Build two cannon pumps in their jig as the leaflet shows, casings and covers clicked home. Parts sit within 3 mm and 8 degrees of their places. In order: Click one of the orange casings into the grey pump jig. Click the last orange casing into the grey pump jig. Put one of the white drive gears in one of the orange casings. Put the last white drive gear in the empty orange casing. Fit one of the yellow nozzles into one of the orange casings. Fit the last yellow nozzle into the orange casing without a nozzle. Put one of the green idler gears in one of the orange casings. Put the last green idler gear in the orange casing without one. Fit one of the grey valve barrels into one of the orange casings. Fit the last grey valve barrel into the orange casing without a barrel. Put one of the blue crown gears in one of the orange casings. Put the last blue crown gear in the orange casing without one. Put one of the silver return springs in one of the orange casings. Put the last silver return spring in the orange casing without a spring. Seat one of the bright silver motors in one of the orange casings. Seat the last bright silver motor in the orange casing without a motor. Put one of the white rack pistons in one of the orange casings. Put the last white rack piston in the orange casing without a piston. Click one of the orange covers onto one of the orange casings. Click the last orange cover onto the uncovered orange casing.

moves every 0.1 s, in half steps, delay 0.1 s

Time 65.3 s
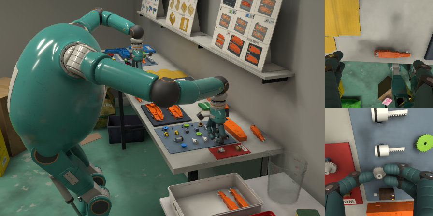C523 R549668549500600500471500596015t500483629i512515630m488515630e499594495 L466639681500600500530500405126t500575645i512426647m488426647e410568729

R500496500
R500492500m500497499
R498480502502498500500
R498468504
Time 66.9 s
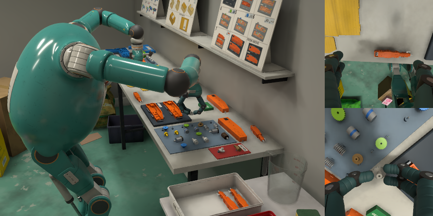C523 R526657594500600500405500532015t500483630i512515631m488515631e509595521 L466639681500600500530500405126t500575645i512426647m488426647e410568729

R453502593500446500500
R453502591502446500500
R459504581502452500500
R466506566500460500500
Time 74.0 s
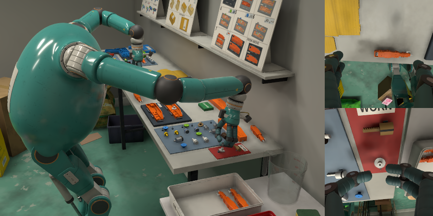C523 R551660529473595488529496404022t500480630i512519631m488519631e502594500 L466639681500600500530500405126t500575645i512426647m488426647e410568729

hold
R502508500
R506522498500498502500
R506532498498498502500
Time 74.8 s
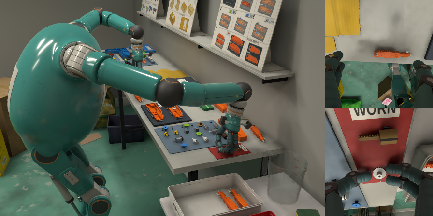C523 R551667528472595487530496405022t500480630i512519631m488519631e502597502 L466639681500600500530500405126t500575645i512426647m488426647e410568729

hold
Rt500506500i500495500m500495500
hold
R502500500i500495500m500495500
Rt500503500i500494500m500495500
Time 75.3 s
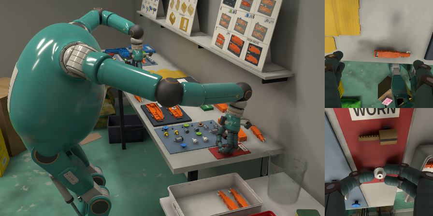C523 R551667528472595487530496405014t500484630i512516631m488516631e502597502 L466639681500600500530500405126t500575645i512426647m488426647e410568729

Rt500500499i500498499m500498499
Rt500502497i500498497m500497497
hold
Rt500505498i500497499m500497499
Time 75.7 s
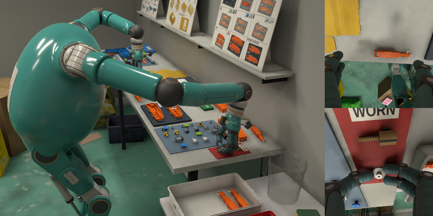C523 R552667528472595487530496405014t500483630i512514630m488515631e502597503 L466639681500600500530500405126t500575645i512426647m488426647e410568729

R500496500t500505498
R500490500
R498478502500498500500e502482494
R496468506502492500500
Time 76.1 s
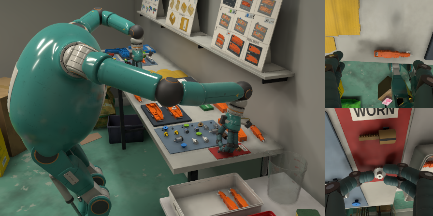C523 R552666528472595487531496405014t500484630i512515631m488515631e502597502 L466639681500600500530500405126t500575645i512426647m488426647e410568729

R487470517508476502500
R478482533516452505500
R470492544520436505500
R467496548520430505500
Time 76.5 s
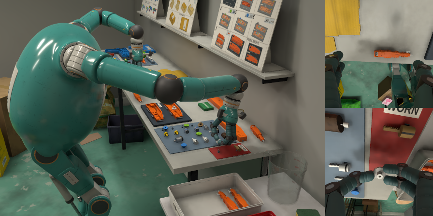C523 R548660533474596488554504416014t500484630i512515631m488515631e502593500 L466639681500600500530500405126t500575645i512426647m488426647e410568729

R467496546520430505500
R467496546520430505500t500504498m500496497
R467496546518430505500
R467496548518430505500e502496502
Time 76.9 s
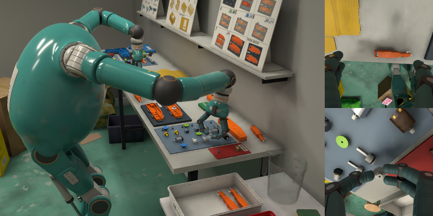C523 R541659544477597489589516457014t500484630i512515631m488515631e501594498 L466639681500600500530500405126t500575645i512426647m488426647e410568729

R467496548518430505500
R467496546518430503500
R467498546516430503500
R467498546516430503500
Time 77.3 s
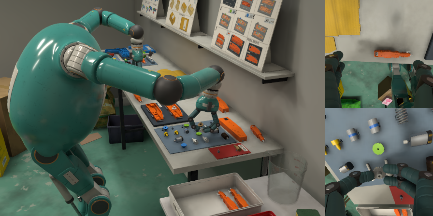C523 R533658554480598491597521510014t500484630i512514631m488515631e501594499 L466639681500600500530500405126t500575645i512426647m488426647e410568729

R467498548516430503500
R467500548514430503500
R467498548514430503500
R467498548514428501500
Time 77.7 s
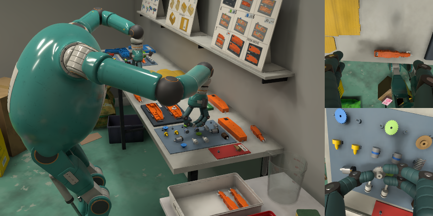C523 R526658565483598492577518561014t500484630i512514631m488515631e502596502 L466639681500600500530500405126t500575645i512426647m488426647e410568729

R467498548514428501500e509500522
R467500548512428501500
R467500548512428501500
R465500546510428501500
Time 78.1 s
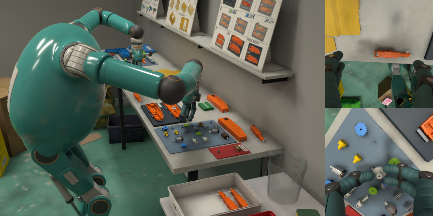C523 R519658575486599494534510593014t500484630i512514631m488515631e504596506 L466639681500600500530500405126t500575645i512426647m488426647e410568729

R467498546510428499500
R467498548510430499500
R467500548510430499500
R467500548510428499500
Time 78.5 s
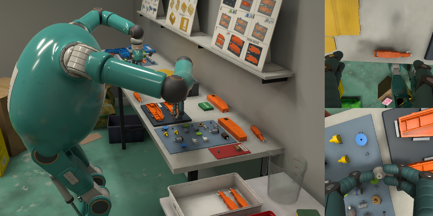C523 R511657586489599495481502598014t500484630i512514631m488515631e506598513 L466639681500600500530500405126t500575645i512426647m488426647e410568729

R467500548508428500500
R467500548508428500500
R465500548508428498500e508496542
R465500546506428498500
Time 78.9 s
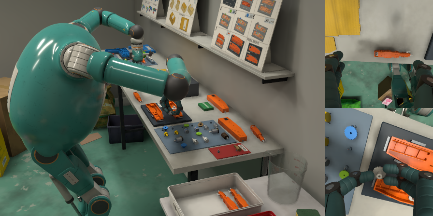C523 R504657596492600497432497574014t500484630i512514631m488515631e508600522 L466639681500600500530500405126t500575645i512426647m488426647e410568729

R467500548506426498500
R467502548506426498500
R467502548506428498500
R467500548504428498500
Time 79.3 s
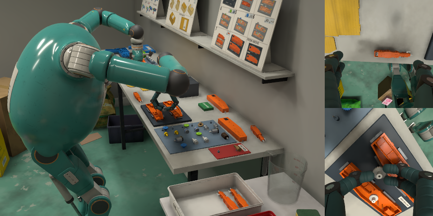C523 R496658606496600499404496526014t500484630i512514631m488515631e510599532 L466639681500600500530500405126t500575645i512426647m488426647e410568729

R467500546504430496500
R468502542504436496500
R476508533502450498500
R487514519500470498500i500496498m500496499
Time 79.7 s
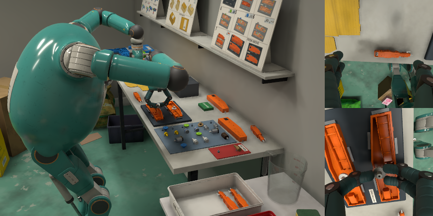C523 R490658616499600500403499477014t500484630i512514631m488515631e510599542 L466639681500600500530500405126t500575645i512426647m488426647e410568729

R494514508500486500500
R498508502
hold
hold
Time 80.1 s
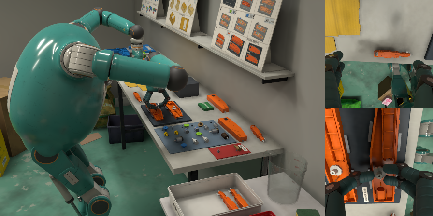C523 R488660618499600500406499467014t500484630i512514631m488515631e509600545 L466639681500600500530500405126t500575645i512426647m488426647e410568729

R498502500502502500500
R498502500504500502500
R500502498504500502500
R500504500
R500506500
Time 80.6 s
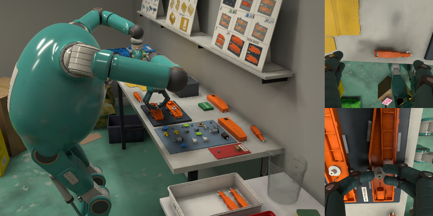C523 R488661618498600502405499468014t500484630i512514631m488515631e509600544 L466639681500600500530500405126t500575645i512426647m488426647e410568729

R500506500
R500506500
R500508500
hold
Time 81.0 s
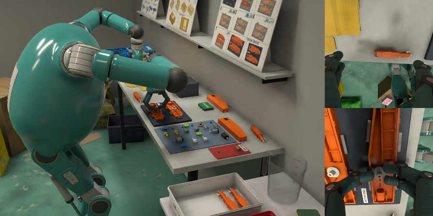C523 R488662618498600503405499468014t500484630i512514631m488515631e509601544 L466639681500600500530500405126t500575645i512426647m488426647e410568729

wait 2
Rt500502499i500498499m500498499
Rt500500499i500499500m500499500
Rt500498500i500502500m500502500
Rt500497500i500503500m500503500
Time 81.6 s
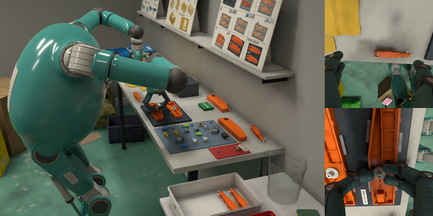C523 R488662618498600503405499468014t500484630i512514631m488515631e509601544 L466639681500600500530500405126t500575645i512426647m488426647e410568729

Ri500504500
Rt500499500i500502500
R500496500
R500492500
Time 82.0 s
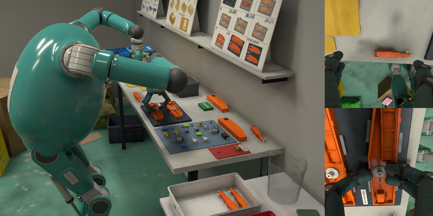C523 R488662618498600503405499468019t500481630i512518631m488518631e509601544 L466639681500600500530500405126t500575645i512426647m488426647e410568729

R502484494i500500499m500500499
R503476482500502498500
R510476457500506496500
R516484427500510496500
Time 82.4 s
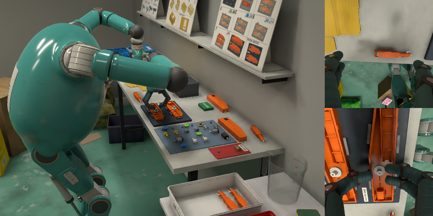C523 R488659616499600503405500468019t500481630i512517631m488518631e509599542 L466639681500600500530500405126t500575645i512426647m488426647e410568729

R520492401502512496500
R524498386502514494500
R525500380500514492500
R525502378500516494500
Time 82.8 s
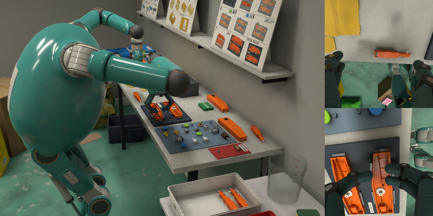C523 R493657596503600504403504477019t500481630i512518630m488518630e509596521 L466639681500600500530500405126t500575645i512426647m488426647e410568729

R524506386500516494500
R518510401500512494500e458464400
R515510421500510496500
R513510439500508498500
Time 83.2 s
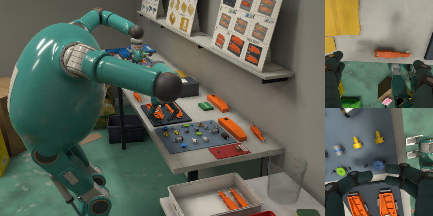C523 R498658572509600503401509487019t500481630i512518630m488518630e500590496 L466639681500600500530500405126t500575645i512426647m488426647e410568729

R508508461500504498500
R503504484
hold
hold
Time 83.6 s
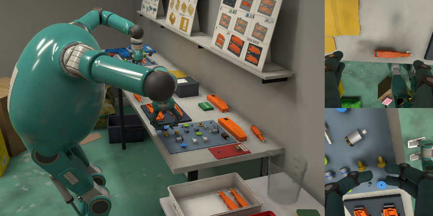C523 R499660563510599503401510491019t500481630i512518630m488518630e495586487 L466639681500600500530500405126t500575645i512426647m488426647e410568729

R498514500
R496528498502498502500
R496530498
R500524500
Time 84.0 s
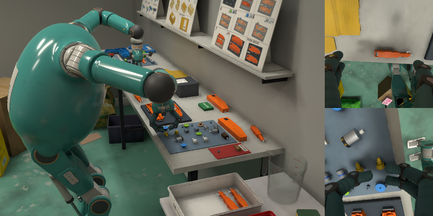C523 R499663563509599504401510490019t500481630i512518630m488518630e495588487 L466639681500600500530500405126t500575645i512426647m488426647e410568729

R500514502
hold
hold
hold
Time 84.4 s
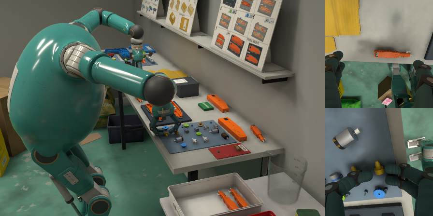C523 R499666563509599504401510490019t500481630i512518630m488518630e495590487 L466639681500600500530500405126t500575645i512426647m488426647e410568729

Rt500505500i500495500m500495500
R500500498
Rt500505500i500495500m500495500
Rt500504500i500495500m500495500
Rt500498500i500499500m500495500
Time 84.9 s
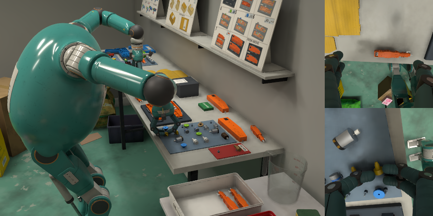C523 R499666563509599504401510490011t500486630i512513631m488513631e495590487 L466639681500600500530500405126t500575645i512426647m488426647e410568729

Ri500500499m500495500
R500500500i500500499m500495500
Rm500495500
Rt500503499i500498500m500500499
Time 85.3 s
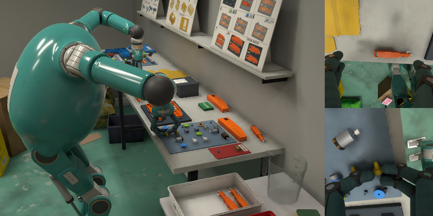C523 R499666563509599504401510490009t500484630i512513630m488508631e495590487 L466639681500600500530500405126t500575645i512426647m488426647e410568729

Rt500505500i500497500m500498500
Rt500506500i500495500
Rt500501499i500499499m500499500
Rt500503497i500497498m500499499
